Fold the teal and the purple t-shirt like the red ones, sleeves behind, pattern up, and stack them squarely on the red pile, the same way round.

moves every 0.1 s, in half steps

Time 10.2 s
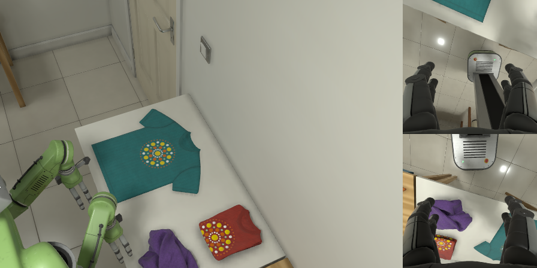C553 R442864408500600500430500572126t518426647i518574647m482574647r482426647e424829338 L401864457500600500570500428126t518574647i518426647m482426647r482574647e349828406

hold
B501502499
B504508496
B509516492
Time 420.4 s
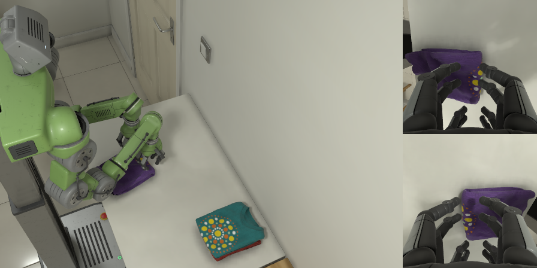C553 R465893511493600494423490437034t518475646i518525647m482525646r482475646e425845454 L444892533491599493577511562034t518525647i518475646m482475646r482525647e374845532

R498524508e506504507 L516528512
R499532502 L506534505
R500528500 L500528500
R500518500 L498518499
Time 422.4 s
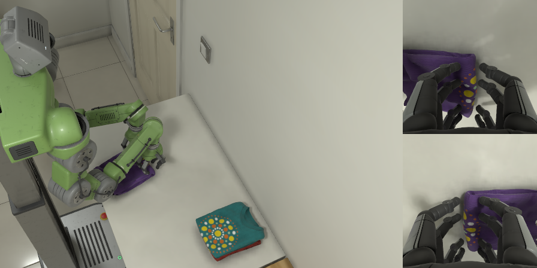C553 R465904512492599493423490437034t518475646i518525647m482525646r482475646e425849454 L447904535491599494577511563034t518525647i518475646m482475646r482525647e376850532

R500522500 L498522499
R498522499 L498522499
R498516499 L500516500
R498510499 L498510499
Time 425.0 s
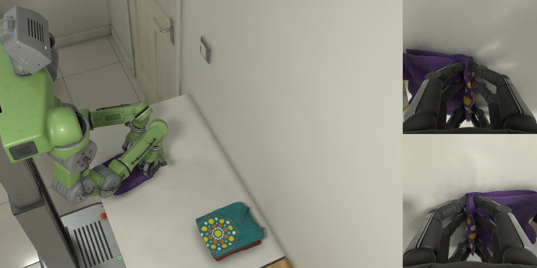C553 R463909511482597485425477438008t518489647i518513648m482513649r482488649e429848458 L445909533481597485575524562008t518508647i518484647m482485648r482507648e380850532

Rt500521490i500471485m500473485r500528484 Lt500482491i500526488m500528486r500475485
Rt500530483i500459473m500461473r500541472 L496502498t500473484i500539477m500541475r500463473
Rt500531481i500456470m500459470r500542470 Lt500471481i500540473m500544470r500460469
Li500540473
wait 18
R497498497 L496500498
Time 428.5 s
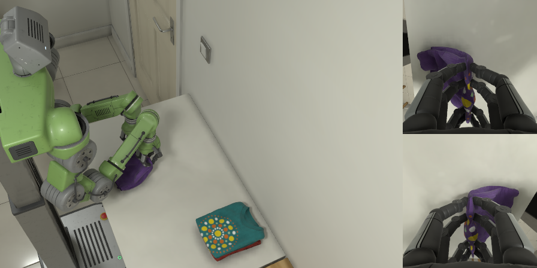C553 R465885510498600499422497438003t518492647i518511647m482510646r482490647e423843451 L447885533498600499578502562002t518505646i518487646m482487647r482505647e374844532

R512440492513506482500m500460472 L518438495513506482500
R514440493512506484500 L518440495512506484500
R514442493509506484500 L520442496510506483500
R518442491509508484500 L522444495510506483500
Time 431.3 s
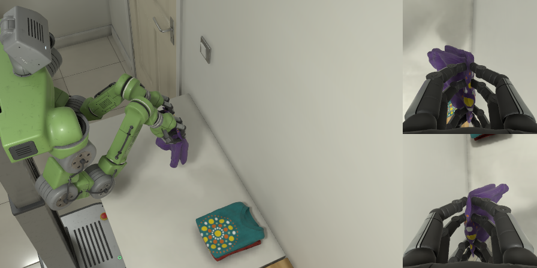C553 R496830502552582525426557465002t518491647i518509646m482508645r482489647e426836451 L484830528552582525574442535002t519505646i518488645m482488646r482506647e396830526

hold
hold
hold
hold
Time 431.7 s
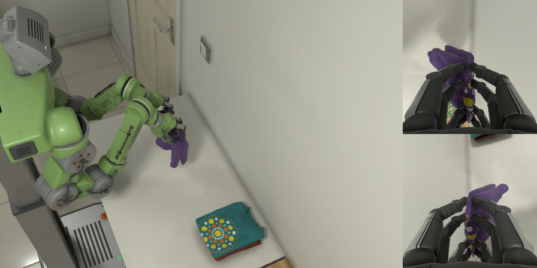C553 R496830502552582525426557465002t518491647i518509646m482508645r482489648e426836451 L484830528552582525574442535002t519505646i518488645m482488646r482506647e396830526

hold
hold
hold
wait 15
B500498500
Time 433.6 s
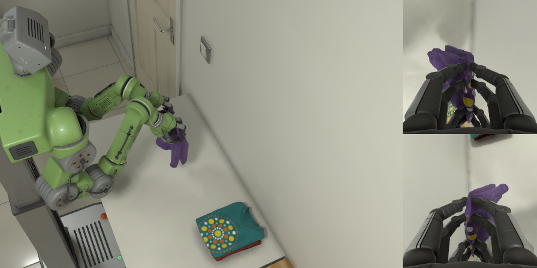C553 R496830502552582525426557465002t518491647i518509646m482508645r482489648e426836451 L484830528552582525574442535002t519505646i518488645m482488646r482506647e396830526

B498491500
B494480500
B490469500
B487459500
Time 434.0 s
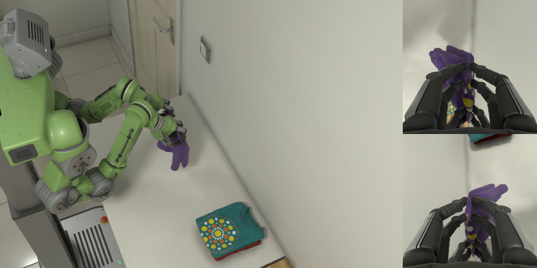C553 R497830496552582525426557464002t518491647i518509646m482508645r482489648e427836444 L485830522552582525574443536002t519505646i518488645m482488646r482506647e397830518

B485451500
B483445501
B481441501
B481440501
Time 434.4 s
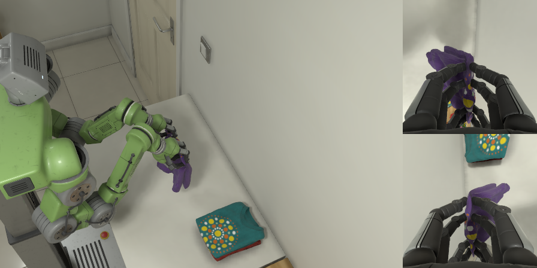C553 R501830471552582525426557465002t518491647i518509646m482508645r482489648e431836421 L488830497552582526574442535002t519505646i518488645m482488646r482506647e400830495

B481440500
B482443500
B483447500
B486454500
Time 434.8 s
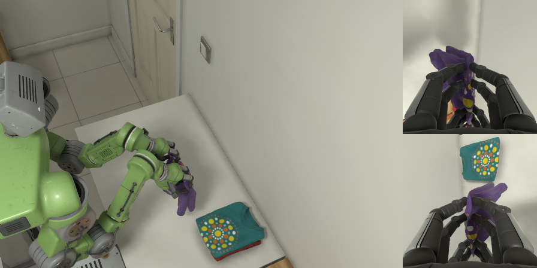C553 R504830445551582525426557465002t518491647i518509646m482508645r482489648e435836396 L492830471552582526574442535002t519505646i518488645m482488646r482506647e404830470

B488462500
B491472500
B495482501
hold
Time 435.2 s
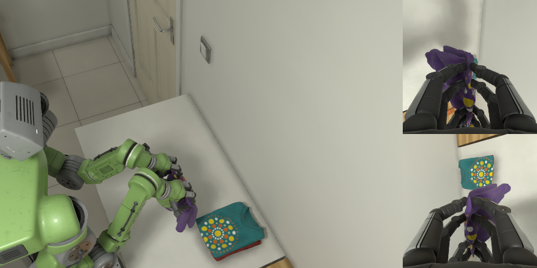C553 R506830432551582526426557465002t518491647i518509646m482508645r482489648e437836382 L494830458552582526574442535002t519505646i518488645m482488646r482506647e406830457

hold
hold
hold
hold
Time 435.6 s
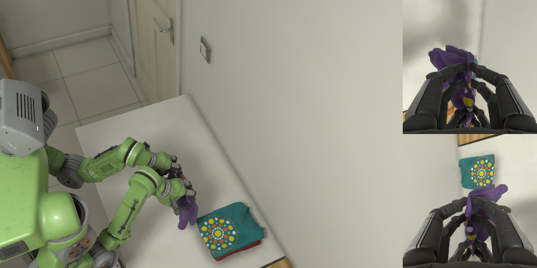C553 R506830434551582525426557464002t518491647i518509646m482508645r482489648e437836382 L494830460552582525573442536002t519505646i518488645m482488646r482506647e406830457

hold
hold
hold
hold
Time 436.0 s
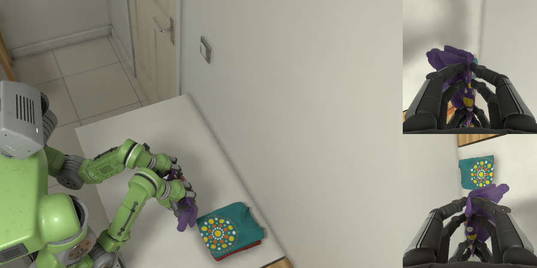C553 R506830432551582525426557464002t518491647i518509646m482508645r482489648e437836382 L494830458552582526574442536002t519505646i518488645m482488646r482506647e406830457

hold
hold
hold
hold
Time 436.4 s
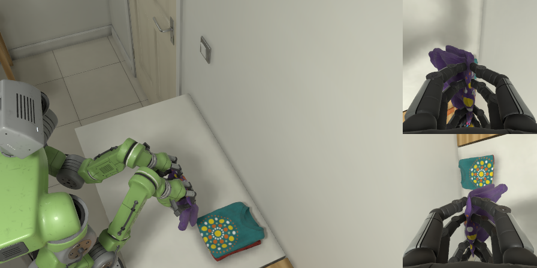C553 R506830433551582525426557464002t518491647i518509646m482508645r482489648e437836382 L494830459552582526574442536002t519505646i518488645m482488646r482506647e406830457

hold
hold
hold
hold
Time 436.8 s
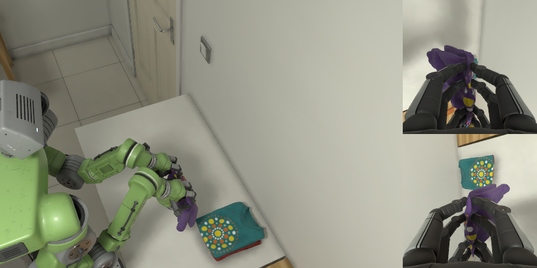C553 R506830433551582525426557464002t518491647i518509646m482508645r482489648e437836382 L494830459552582526574442536002t519505646i518488645m482488646r482506647e406830457

hold
hold
hold
hold
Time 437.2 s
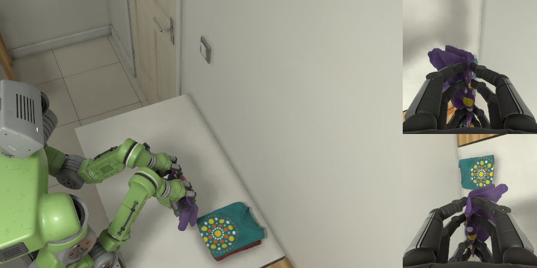C553 R506830433551582525426557464002t518491647i518509646m482508644r482489648e437836382 L494830459552582526574442536002t519505646i518488645m482488646r482506647e406830457

hold
hold
hold
hold
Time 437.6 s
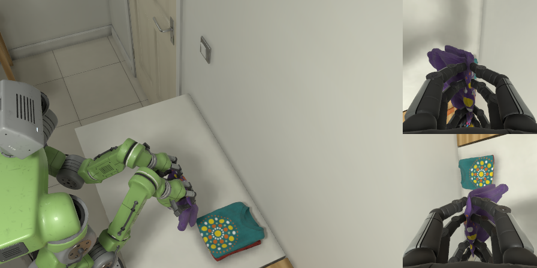C553 R506830433551582525426557464002t518491647i518509646m482507644r482490647e437836382 L494830459552582526574442536002t519505646i518488645m482488646r482506647e406830457

hold
hold
hold
hold
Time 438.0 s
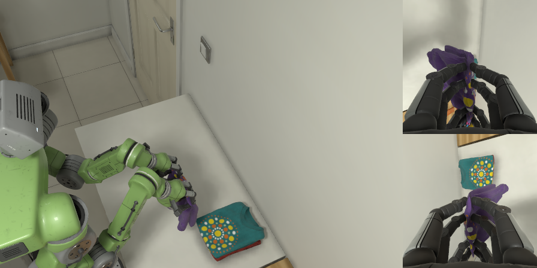C553 R506830433551582525426557464002t518491647i518509646m482507644r482490647e437836382 L494830459552582526574442536002t519505646i518488645m482488646r482506647e406830457

hold
hold
R500498500 L501498498
R503498499 L503498499
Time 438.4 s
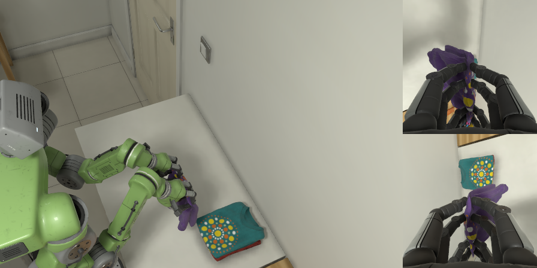C553 R507830433551582525426557464002t518491647i518509646m482507644r482490647e437836382 L494830459552582526573442536002t519505646i518488645m482488646r482506647e406830456

R508498497 L508500497
R513500495501500498500 L514500498501500498500
R520500496 L520498496
R526498497502500496500 L524498496501500498500
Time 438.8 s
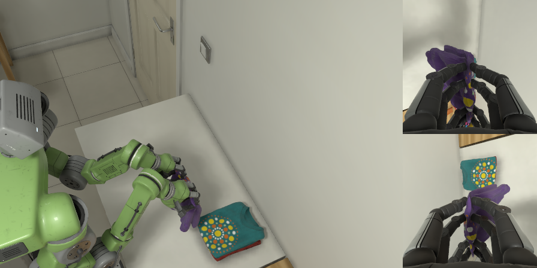C553 R510830432552581526427558464002t518491647i518509646m482507644r482490647e438836383 L498830458552581526573442536002t519505646i518488645m482488646r482506647e409830456

R533498495 L533500495502502496500
R537498495502502496500 L537500495
R542500495502502496500 L542500495502500496500m500541472
R546500495503500495500 L546500495503500495500
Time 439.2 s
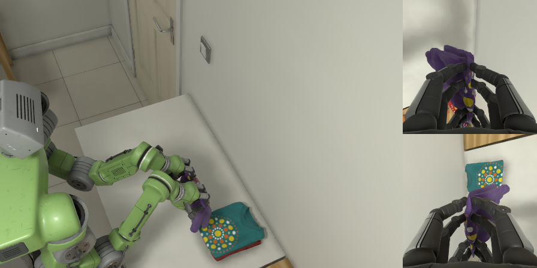C553 R519830431554580526428560465002t518491647i518509646m482507644r482490647e443837385 L507830457553580527572440535002t519505646i518488645m482488646r482506647e415830454

R553502496503500495500 L553502496503500493500
R557502496503500495500 L556502497503502493500
R559500496503500493500 L560500499502502492500
R558500498503502493500 L559502501502500492500
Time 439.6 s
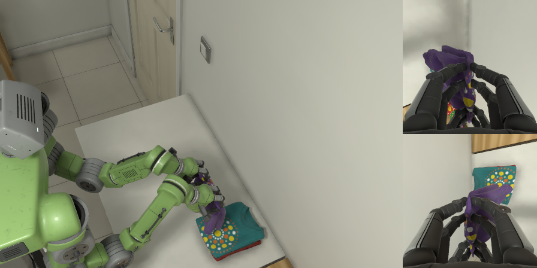C553 R532831431557577528430563466002t518491647i518509646m482507644r482490648e450838387 L520831457557577528570436533002t519505646i518488645m482488646r482506647e423829453

R557502500503502493500 L557502500502500492500
R558502503503500493500 L556502502503500493500
R557502504504500491500 L557502504503502493500
R557502504502500490500 L559504505502502492500
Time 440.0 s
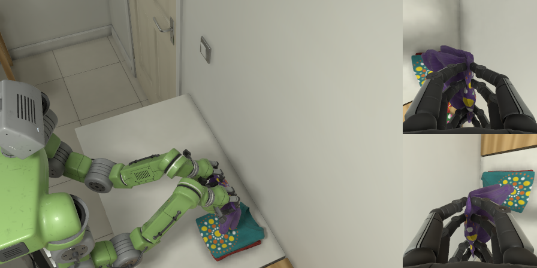C553 R545832431561574529433567468002t518491647i518509646m482507644r482490648e456838388 L533832457560574529567433532002t519505646i518488645m482488646r482506647e431827452

R557504504502500490500 L559504505501500489500
R559504505502500490500 L559504505501500487500
R559504505502500490500 L558506507501500487500
R558506507501500489500 L560506508501500489500
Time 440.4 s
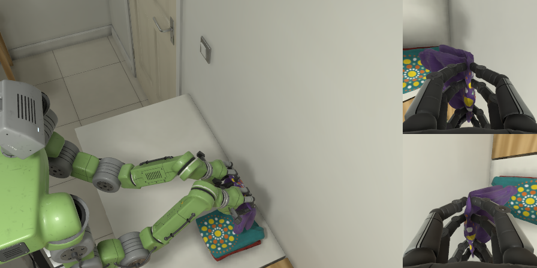C553 R559833432565570530438572468002t518491647i518509646m482507644r482489648e463838389 L546833458565570530562428532002t519505646i518488645m482489646r482506647e437826452

R558508509501500487500 L559508510501500487500
R556508513501500487500 L556508513501502487500
R554510516501500487500 L552512515501502487500
R550510516501500489500 L549512518501500489500
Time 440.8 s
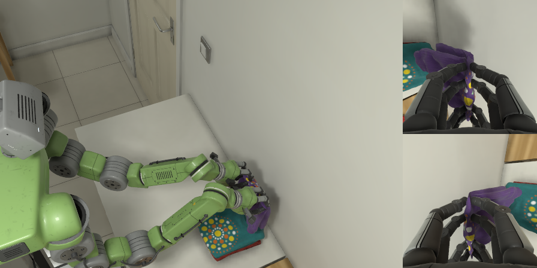C553 R572835435570564531444576469002t518491647i518509646m482507644r482489648e468837390 L559835461570565531557424531002t519505646i518488645m482489646r482506647e443824453

R544514518502500490500 L544516518502500490500
R540516518502500490500 L540516518502500490500
R533520515502500492500 L534520518502500492500
R526520514502500492500 L528520515502500492500
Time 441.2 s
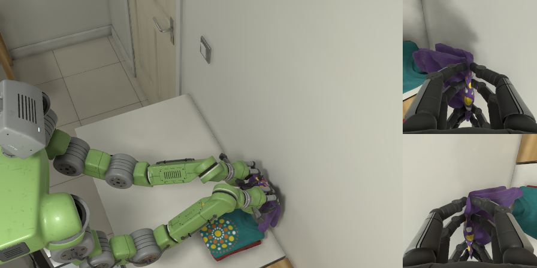C553 R581839438573560531448579469002t518491647i518508646m482507644r482489648e471837392 L568839464573561532553421531002t519505646i518488645m482489646r482506647e448822454

R523520513 L523518513r500459468
R519516511501500494500 L518516513501500494500
R514512509 L513514510
R509512509m500464476 L507512508500500496500
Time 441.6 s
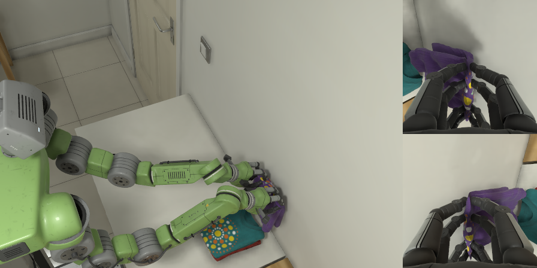C553 R585843440575558532450581470002t518491648i518508646m482507644r482489648e472837392 L573843466575558532550419530002t519505646i518488645m482489646r482506647e450822455

R506504505501500498500 L505506504
R501502503501500498500 L503504503
hold
R497500501
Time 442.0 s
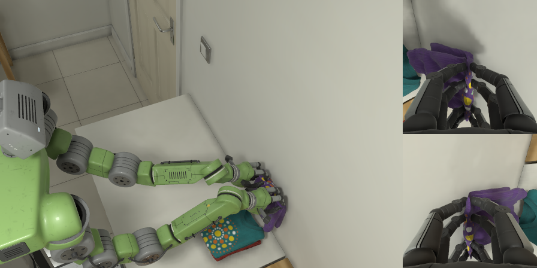C553 R586844441576557532451582470002t518491648i518508646m482507644r482489648e473837393 L574844467575558532549419530002t519505646i518488645m482489646r482506647e450821455

hold
hold
hold
hold
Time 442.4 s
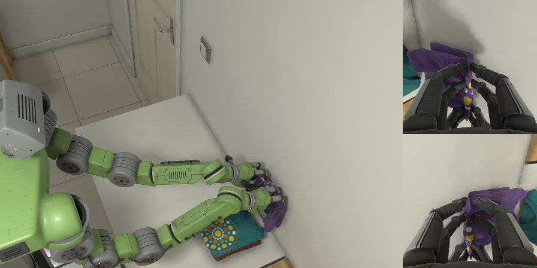C553 R586844441576557532451582470002t518491648i518508646m482507644r482489648e473837393 L574844467575557532549418530002t519505646i518488645m482489646r482506647e450821455

R496496500 L495496502
R495496502
R495496502 L495496502
hold
hold
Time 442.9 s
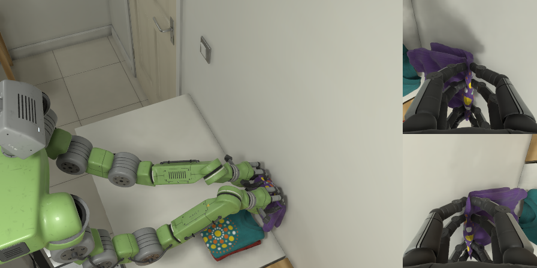C553 R586844441576557532451582470002t518490648i518508645m482507644r482489648e473837393 L573844467575557532549418530002t519505646i518488645m482489646r482506647e450822455

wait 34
R497500501 L496500500
R497502501 L496502500
R497506501 L497506501
R496510500 L497510501
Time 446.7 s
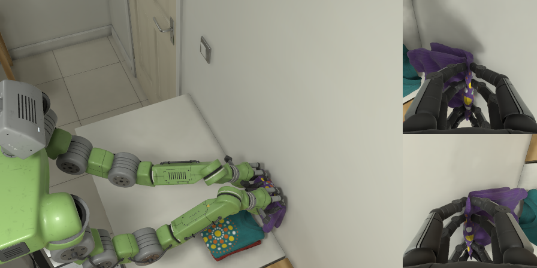C553 R586845441576557532451582470002t518490648i518508645m482507644r482489648e473837393 L574845467575557532549418530002t519505646i518488645m482489646r482506647e450822455

R496516500 L497516501
R498518499 L496520500
R498522499 L496522500
R496524498 L496524500
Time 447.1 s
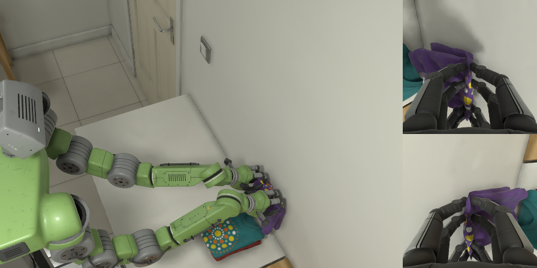C553 R586850441575557532451582470002t518490648i518508645m482507644r482489648e472839392 L573850467575558532549418530002t519505646i518488645m482489646r482506647e450823455

R496528500 L496528500
R494528499 L492530498
R483526494 L483528494
R472522489 L472522489
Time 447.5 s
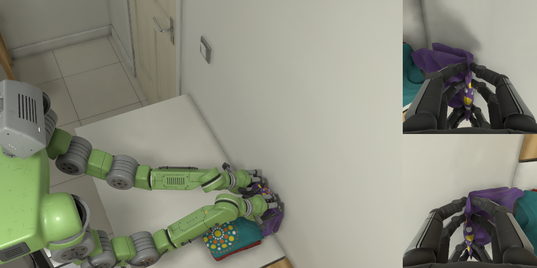C553 R584856440575557532451582470002t518490648i518508645m482507644r482489648e469841391 L572856466575558532549419530002t519505646i518488645m482489646r482506647e448826455

R466514484 L465514486
R464504483500500500500 L463504485500500500500
R462502482499500502500 L461502484499500502500
R463502485 L461502484
